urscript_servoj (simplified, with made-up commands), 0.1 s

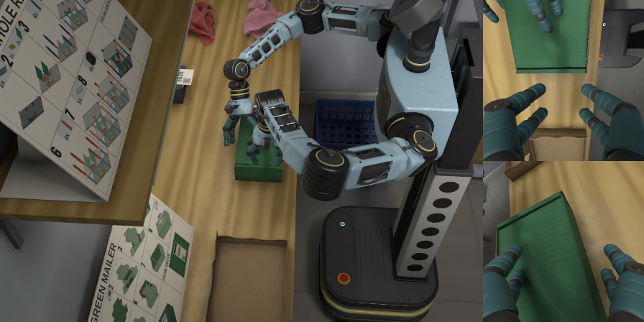R joints 79 31 -93 77 -61 61 -125, 505 -14 868, -16 61 -77, 91 -22 -36, 104, tips 19 -60 131, 19 60 131, -19 60 131, -19 -61 131. L joints 115 38 -113 112 104 -76 67, 431 115 952, 3 -1 -100, -100 3 -3, 45, tips 19 30 131, 19 -30 131, -19 -30 131, -19 30 131. Torso joints 660. Base. Camera 372 1148 2235, 8 -62 -78, -100 -9 -3
right: servoj([1.3731, 0.5374, -1.6160, 1.3510, -1.0571, 1.0688, -2.1874])
right: rq_move(18)
right: set_thumb([0.019, -0.060, 0.131])
right: set_index([0.019, 0.060, 0.131])
right: set_middle([-0.019, 0.060, 0.131])
right: set_ring([-0.019, -0.061, 0.131])
left: servoj([2.0058, 0.6568, -1.9686, 1.9513, 1.8204, -1.3192, 1.1739])
left: rq_move(153)
left: set_thumb([0.019, 0.030, 0.131])
left: set_index([0.019, -0.030, 0.131])
left: set_middle([-0.019, -0.030, 0.131])
left: set_ring([-0.019, 0.030, 0.131])
set_torso([0.660])
set_base([0.000, 0.000, 0.0000])

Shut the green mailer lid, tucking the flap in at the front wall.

right: servoj([1.3651, 0.5489, -1.6176, 1.3684, -1.0711, 1.0577, -2.2161])
right: rq_move(17)
right: set_thumb([0.019, -0.059, 0.131])
right: set_ring([-0.019, -0.056, 0.133])
left: servoj([2.0025, 0.6527, -1.9653, 1.9033, 1.8551, -1.3511, 1.1208])
left: rq_move(152)
left: set_thumb([0.019, 0.031, 0.131])
left: set_index([0.019, -0.031, 0.131])
left: set_ring([-0.019, 0.031, 0.131])
set_base([0.000, 0.000, -0.0001])
